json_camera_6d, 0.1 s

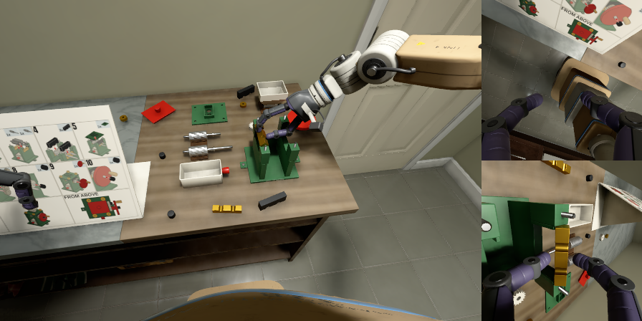R 66 -77 592, -73 47 50, -67 -37 -64, 26, tips 0 -22 146, 0 21 147. L -363 81 338, 0 60 80, 82 -46 34, 45, tips 0 31 146, 0 -31 146. Base. Camera 576, 0 -59 -80
{"right": {"position": [0.066, -0.077, 0.592], "rotation": [0.121, 0.803, -0.583, -0.674, -0.365, -0.642], "gripper": 0.026, "thumb": [0.000, -0.022, 0.146], "index": [0.000, 0.021, 0.147]}, "left": {"position": [-0.363, 0.081, 0.338], "rotation": [-0.572, -0.658, 0.489, 0.820, -0.461, 0.340], "gripper": 0.045, "thumb": [0.000, 0.031, 0.146], "index": [0.000, -0.031, 0.146]}, "base": [0.000, 0.000, 0.000]}

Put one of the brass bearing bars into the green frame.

{"right": {"position": [0.065, -0.075, 0.593], "rotation": [0.119, 0.804, -0.582, -0.674, -0.365, -0.642], "gripper": 0.026, "thumb": [0.000, -0.021, 0.146], "index": [0.000, 0.021, 0.147]}, "left": {"position": [-0.363, 0.081, 0.338], "rotation": [-0.572, -0.658, 0.489, 0.820, -0.460, 0.340], "gripper": 0.046, "thumb": [0.000, 0.032, 0.146], "index": [0.000, -0.031, 0.147]}, "base": [0.000, 0.000, 0.000]}
